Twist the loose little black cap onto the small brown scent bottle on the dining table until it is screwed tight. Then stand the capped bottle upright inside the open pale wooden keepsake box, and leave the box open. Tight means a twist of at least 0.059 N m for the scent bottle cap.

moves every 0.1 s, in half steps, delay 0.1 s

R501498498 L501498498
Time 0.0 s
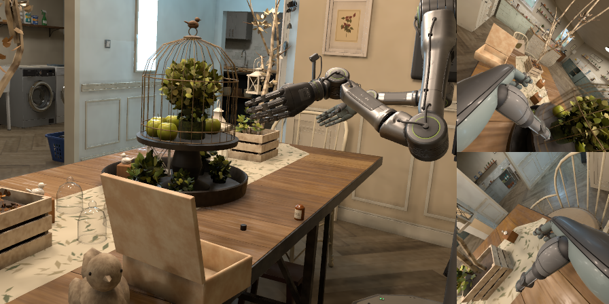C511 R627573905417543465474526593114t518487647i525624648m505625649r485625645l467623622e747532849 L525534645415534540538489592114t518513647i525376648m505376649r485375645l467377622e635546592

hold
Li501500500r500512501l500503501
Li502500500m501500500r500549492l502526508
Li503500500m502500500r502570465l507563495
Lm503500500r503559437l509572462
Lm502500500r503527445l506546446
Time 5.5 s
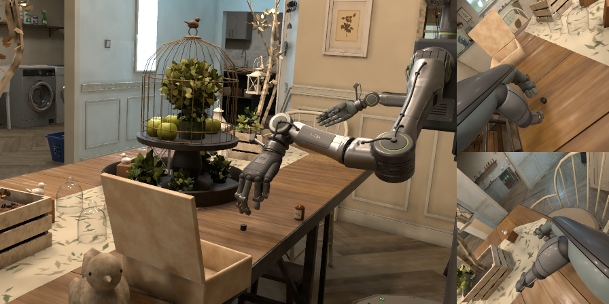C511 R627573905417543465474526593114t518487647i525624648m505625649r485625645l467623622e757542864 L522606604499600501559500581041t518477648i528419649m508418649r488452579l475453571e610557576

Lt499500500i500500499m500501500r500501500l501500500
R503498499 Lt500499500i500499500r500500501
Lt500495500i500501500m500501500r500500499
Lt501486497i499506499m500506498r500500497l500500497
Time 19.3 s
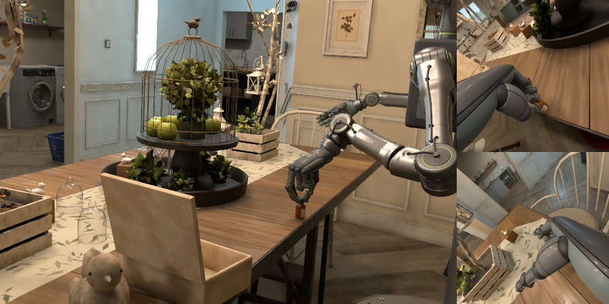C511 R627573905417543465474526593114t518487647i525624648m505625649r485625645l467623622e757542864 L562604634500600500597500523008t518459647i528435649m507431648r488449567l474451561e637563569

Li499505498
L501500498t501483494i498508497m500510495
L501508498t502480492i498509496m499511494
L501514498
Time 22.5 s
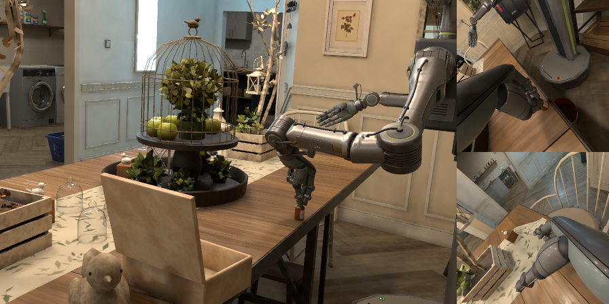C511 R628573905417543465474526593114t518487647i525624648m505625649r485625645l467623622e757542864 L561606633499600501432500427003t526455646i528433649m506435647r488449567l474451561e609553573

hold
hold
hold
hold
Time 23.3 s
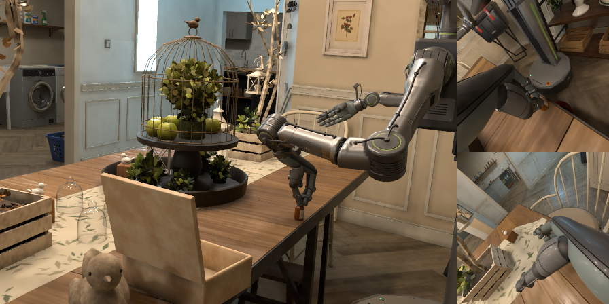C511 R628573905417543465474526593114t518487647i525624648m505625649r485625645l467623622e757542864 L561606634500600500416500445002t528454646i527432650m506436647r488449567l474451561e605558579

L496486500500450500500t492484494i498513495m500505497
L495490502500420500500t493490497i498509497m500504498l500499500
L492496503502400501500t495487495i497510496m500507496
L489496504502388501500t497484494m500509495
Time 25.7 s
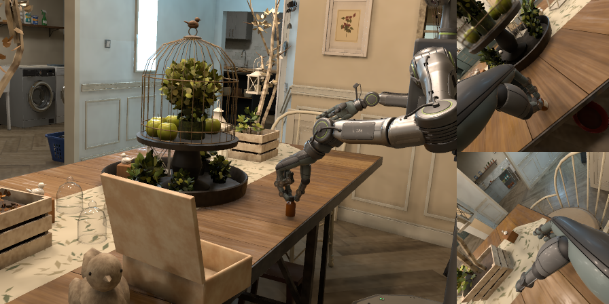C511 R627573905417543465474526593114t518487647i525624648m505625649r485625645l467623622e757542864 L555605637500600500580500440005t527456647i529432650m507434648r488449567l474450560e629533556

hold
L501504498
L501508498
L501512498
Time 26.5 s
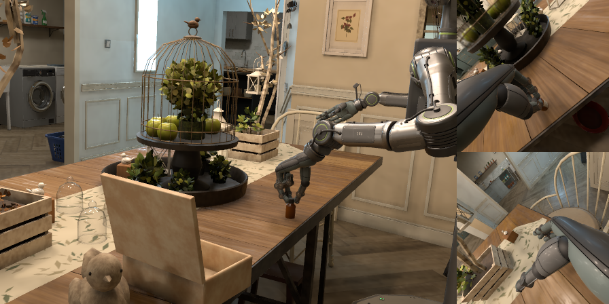C511 R627573905417543465474526593114t518487647i525624648m505625649r485625645l467623622e757542864 L555606637500600500580500440005t528456647i529432650m507434647r488449567l474450560e630536557

Lt499485494i497510496m500507496
Lt500483494i497511496m500508496
hold
hold
L501502498t499491497i499506498m500504498
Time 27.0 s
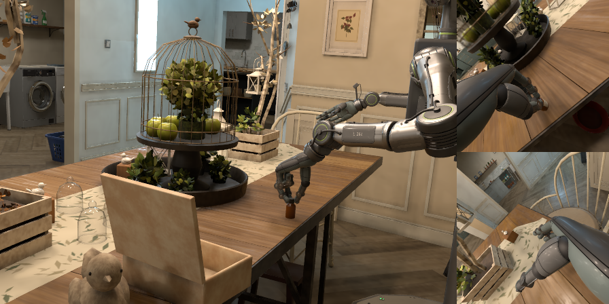C511 R627573905417543465474526593114t518487647i525624648m505625649r485625645l467623622e757542864 L555606637500600500580500440004t529455647i528432650m507435647r488449567l474450560e630536557

Lt499500500i500501500m500500499
L501500498t499501500i500499500m500499500
Lt499501500m500498500
Lt499501500i499499500
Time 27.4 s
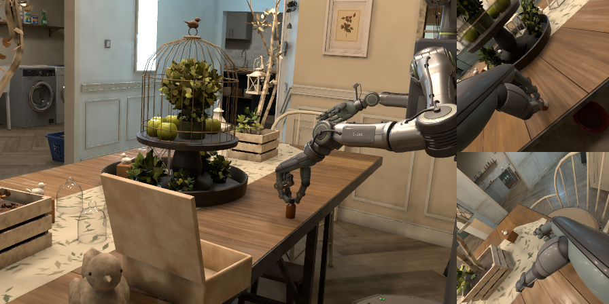C511 R627573905417543465474526593114t518487647i525624648m505625649r485625645l467623622e757542864 L555606637500600500580500440007t529457647i529431650m507434647r488449567l474450560e630536557

Lt499501500m500498501
Lt499504500i500496500m500495501
Lt494511500i500487499m500488501r500503503l501502503
Lt491512501i500488499m501487501r500504505l501504505
Lt492508501i500494499m501492501r500501506l500502504
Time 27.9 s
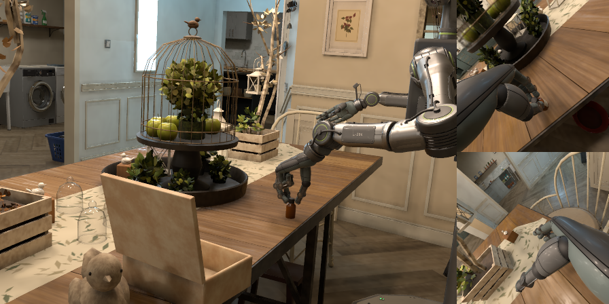C511 R627573905417543465474526593114t518487647i525624648m505625649r485625645l467623622e757542864 L555606637500600500580500440017t527462647i528426650m507428648r488449567l474450561e630537557

Lt495502501r500501504l500501503
Ll501500502
Lt498499500r500500502l501500502
Lr500500502l501500502
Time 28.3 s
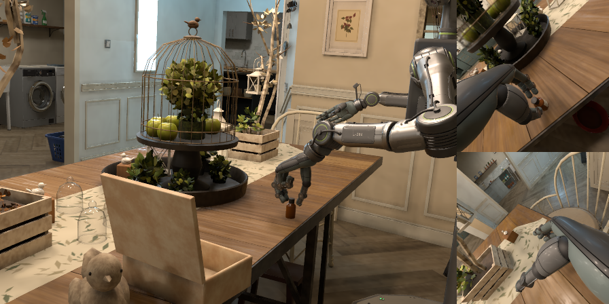C511 R627573905417543465474526593114t518487647i525624648m505625649r485625645l467623622e757542864 L555606637500600500580500440032t518469648i528419649m508420649r488452574l474453567e630537557

Lr500500502l500500502
L501496498r500500502l500500502
Lr500500503l500500502
Ll500500502
L503496499r500500502
Ll501500501
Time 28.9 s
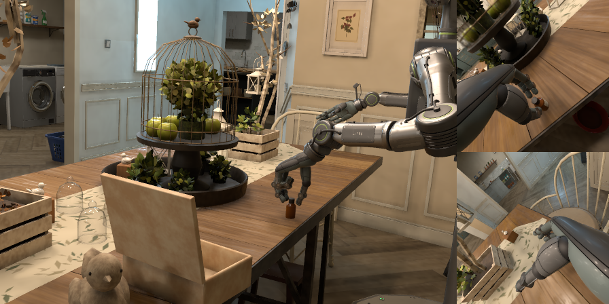C511 R627573905417543465474526593114t518487647i525624648m505625649r485625645l467623622e757542864 L555606637500600500580500440031t518469648i528419649m508420649r488452578l474453570e630536557

hold
hold
L501498503t500499500m500501500
L502498505t500495500i500504500m500504500
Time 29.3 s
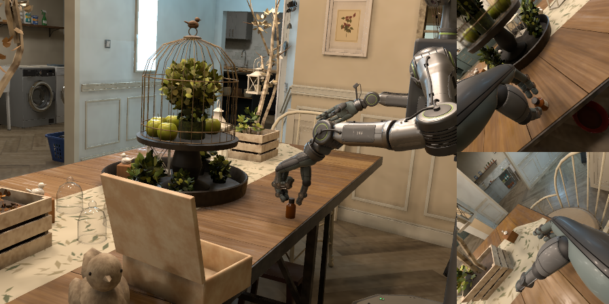C511 R627573905417543465474526593114t518487647i525624648m505625649r485625645l467623622e757542864 L555606637500600500580500440031t518469648i528419649m508420649r488452579l475453571e630535557

Lm500504500
Lt500495500i500504500m500504500
L502498501t500496500i500504500m500504500
Lt500496500i500504500m500504500
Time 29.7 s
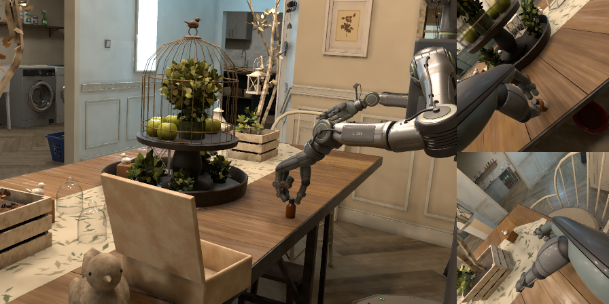C511 R627573905417543465474526593114t518487647i525624648m505625649r485625645l467623622e757542864 L555606637500600500580500440022t518463648i528424649m508424649r488452579l475453571e630536557

Lt500496500i500504500m500505500
Lt500496500i500504500m500505500
Lt500496500i500504500m500505500
Lt500501500i500504500m500499500
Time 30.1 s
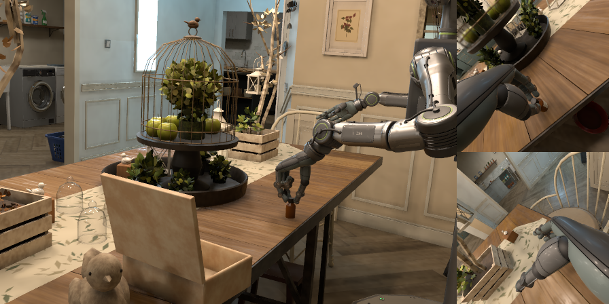C511 R627573905417543465474526593114t518487647i525624648m505625649r485625645l467623622e757542864 L555606638500600500580500440014t518460648i528428649m508429649r488452579l475453571e630537557

Li500504500
Lt500500499i500504500
Li500505500
Li500505500
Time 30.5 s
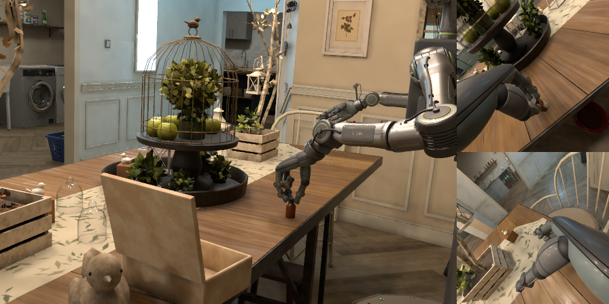C511 R627573905417543465474526593114t518487647i525624648m505625649r485625645l467623622e757542864 L555606638500600500580500440013t518461648i529433649m508428649r488452579l475453571e630537557

Lt500494499i499501499m500502499
Lt501489497i499502498m499505498r500500497l500500497
Li499502498r500500496
Lt501490497i499504498m500505498l501500497
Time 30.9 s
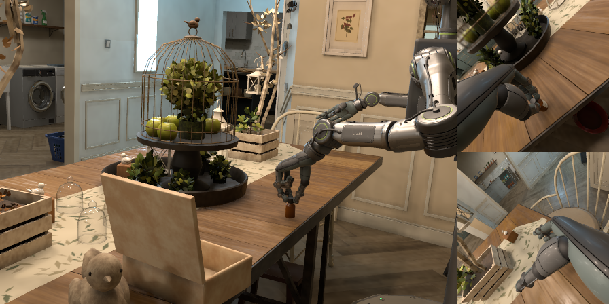C511 R627573905417543465474526593114t518487647i525624648m505625649r485625645l467623622e757542864 L555606638500600500580500440009t518458647i528435649m507428649r488452577l475453569e630537557

Lt501489497i499505498m500507497r500500497l501499497
Lt501488496i498506498r500500497l501499497
Lt501485495i498507498m499509496r500500497
Lt501481493i498509497m499511495r500499497l500500497
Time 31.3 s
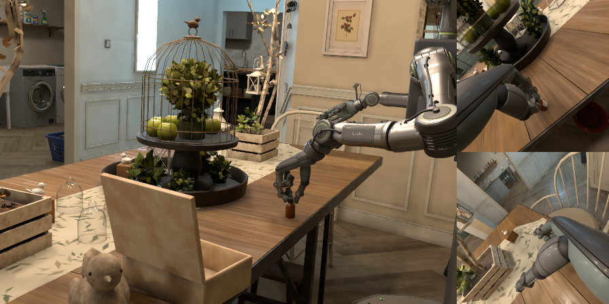C511 R627573905417543465474526593114t518487647i525624648m505625649r485625645l467623622e757542864 L555606638500600500580500440007t518457647i528435648m507429649r488452573l475452565e630537557

L501502498t502480493r500499497
L501506498m500512495r500499497l500500497
L501510498500502500500r499499497l500499498
L501510498500514500500t502477491i498509496m500514494
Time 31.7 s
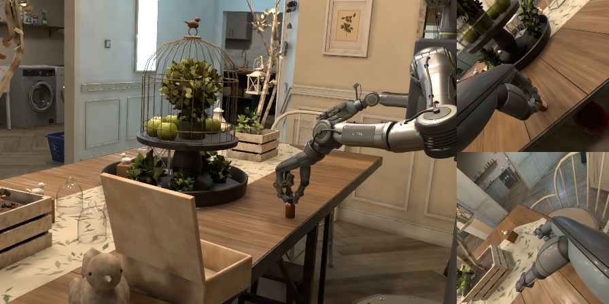C511 R627573905417543465474526593114t518487647i525624648m505625649r485625645l467623622e757542864 L555606638500600500580500440005t518456647i528437648m507429649r489451570l475452563e630537557

L501510498500530500500t502474489i497510495m500515493r499499498l500499499
L500510496500548500500t502471488i497511495m499516493r500498499l500499499
L500510496500558500500r500498499
L498508495500564500500
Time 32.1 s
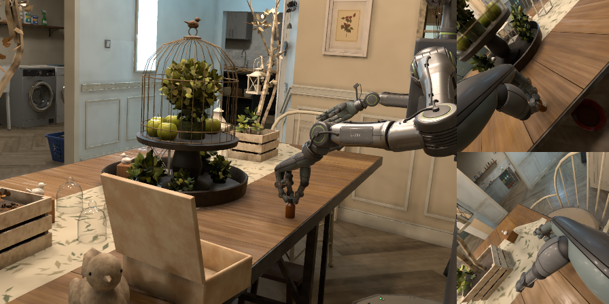C511 R628573905417543465474526593114t518487647i525624648m505625649r485625645l467623622e757542864 L556606638500600499568500427005t519456647i527437648m506430648r488450567l474450561e629536557

L497508497503566499500
L497508497503570499500
L499508497503574499500t498471487m501513494
L499508497503580499500
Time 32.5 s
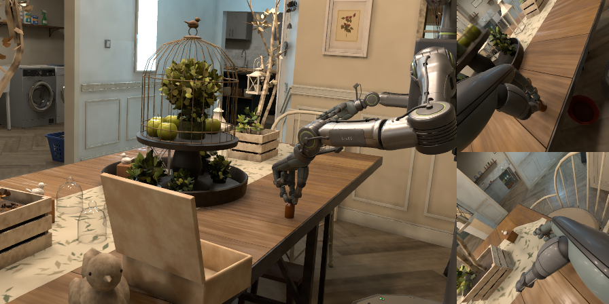C511 R628573905417543465474526593114t518487647i525624648m505625649r485625645l467623622e757542864 L555606637500600499543499410004t521456647i527437648m506431648r488449567l474450560e625535558

L500508500503584499500
L501508498501588498500t497472488m500514494
L501508498501588498500
L501508498501588498500t496473488
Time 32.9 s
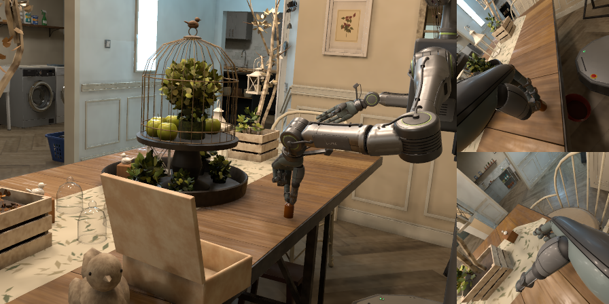C511 R628573905417543465474526593114t518487647i525624648m505625649r485625645l467623622e757542864 L555606637499600500494500400004t521455647i528437648m506430648r488449567l474450560e618542563

L501508498501580498500
L501508498498568499500
L501506498498546499500
Lt495473488
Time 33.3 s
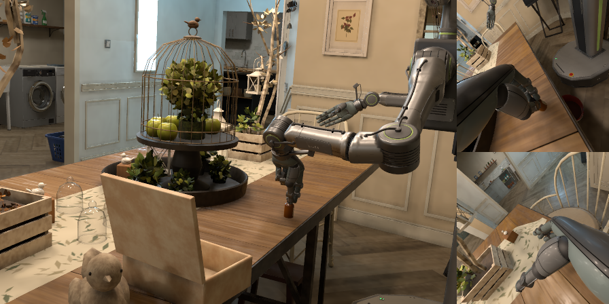C511 R627573905417543465474526593114t518487647i525624648m505625649r485625645l467623622e757542864 L555606638499600501454500411004t521455647i528437648m506430648r488449567l474450560e610551572

hold
hold
hold
hold
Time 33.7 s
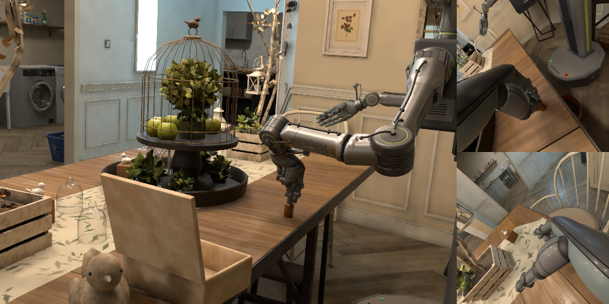C511 R627573905417543465474526593114t518487647i525624648m505625649r485625645l467623622e757542864 L555606638500600500448500415004t520455647i527437648m506430648r488449567l474450560e608553574

L503492497500496500500t494475489i498509496m501514494
L502472496500492500500t493477490i498508497m501513495
L497430492500480500500t493479492i499507498m500513495
L488392484500468500500t497488496i500501500m499512495r500499499
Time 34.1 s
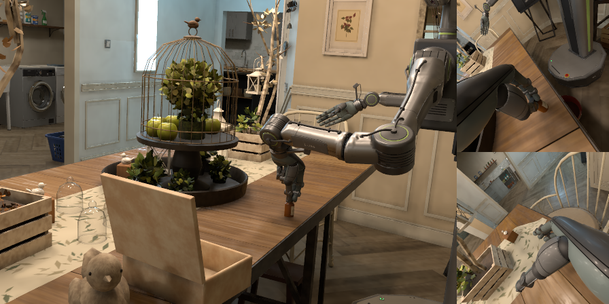C511 R627573905417543465474526593114t518487647i525624648m505625649r485625645l467623622e757542864 L555605637500600500449500414004t515454646i527439647m508426650r488449567l474450560e608552573

L467376461500454500500t502490497i501496502m499514494
L445382441500444500500t503489496i500499500m499517492r500500499
L423408418500432500500t503486495i499504498m499518492
L405432403500426500500t503485495i498506497
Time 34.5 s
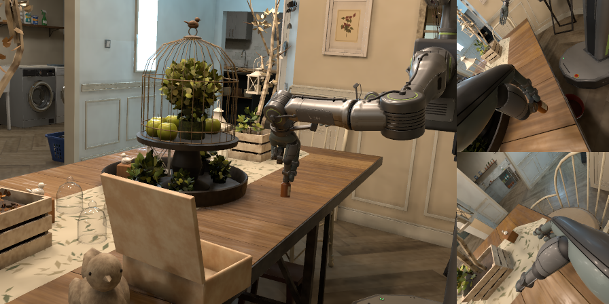C511 R627573905417543465474526593114t518487647i525624648m505625649r485625645l467623622e757542864 L549586631500600500473500404004t513455647i527441647m508426650r488448566l474450560e607529563

L397454393501418503500t503483494
L392464389501414503500
L394470389498410504500t504482494
L396472390498408504500
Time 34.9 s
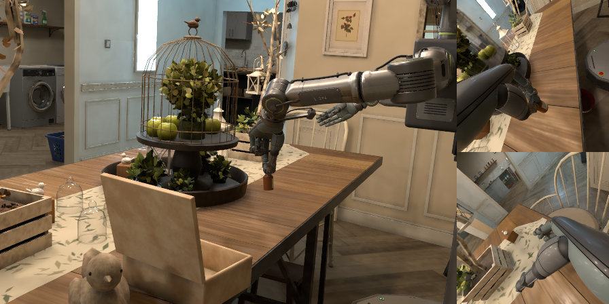C511 R627573905417543465474526593114t518487647i525624648m505625649r485625645l467623622e757542864 L535579617500600500511500401004t513456647i526442646m508427650r488449566l474450560e609508559

L401474393498408504500
L406474392498408504500t505483494i500503499m498517492
L411478390500408504500
L420480386500408504500
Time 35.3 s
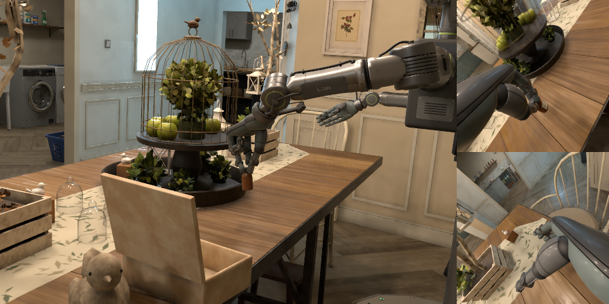C511 R627573905417543465474526593114t518487647i525624648m505625649r485625645l467623622e757542864 L517575598500600499562499422004t514456647i527442646m508427650r488449566l474450560e609500559

L434486379500408504500
L446488371498408504500t504482494i499505498
L458494363498408504500
L469498357498408505500
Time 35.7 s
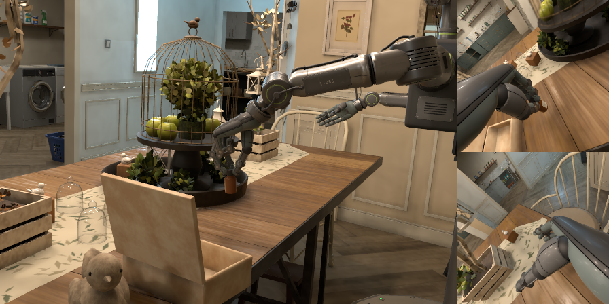C511 R627573905417543465474526593114t518487647i525624648m505625649r485625645l467623622e757542864 L505573579500600500593500462003t516456647i527442647m507428649r488449566l474450560e609497558

L479502351498408505500
L486504345498408505500
L490506340498412504500
L493508339498416504500
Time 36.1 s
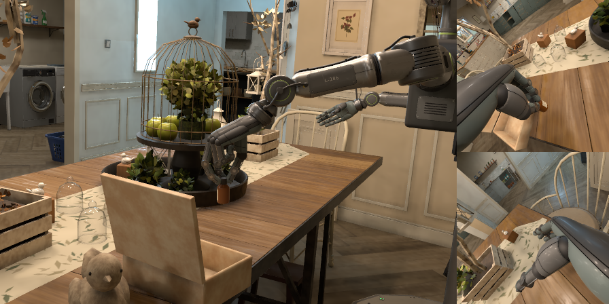C511 R627573905417543465474526593114t518487647i525624648m505625649r485625645l467623622e757542864 L501573556499600500599502511003t517456647i528442647m507428649r488449566l474450560e610497558

L493510337498422504500
L493512339497428501500
L492518350497440501500t503483494i498506497m500515493
L496526367497450501500
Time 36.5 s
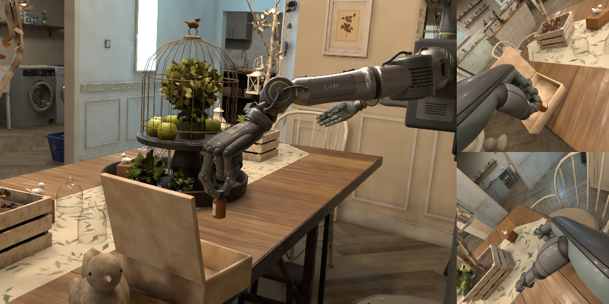C511 R627573905417543465474526593114t518487647i525624648m505625649r485625645l467623622e757542864 L499574530497600499586503551003t517456647i528442647m507428649r488449566l474450560e608506559

L499538403497464501500
L502544437498474499500
L503536469498484499500
L504522486
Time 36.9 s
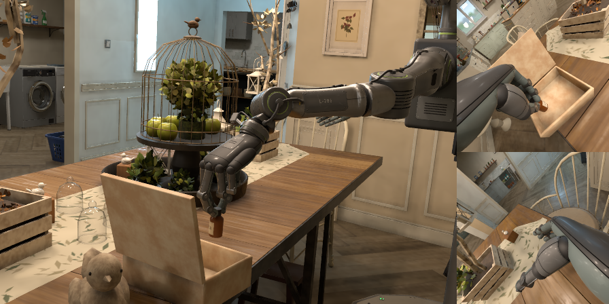C511 R627573905417543465474526593114t518487647i525624648m505625649r485625645l467623622e757542864 L498580515497600499575503567003t517456647i527442646m507428649r488449566l474450560e599517565

hold
Lt502489497i499503499m500512495
hold
Lt503489497
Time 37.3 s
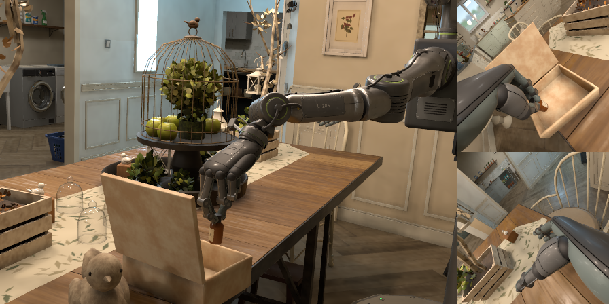C511 R627573905417543465474526593114t518487647i525624648m505625649r485625645l467623622e757542864 L498582513497600498573503568004t517457648i527442647m508428649r488449566l474450560e597520567

Lt503488496
hold
hold
L505496502
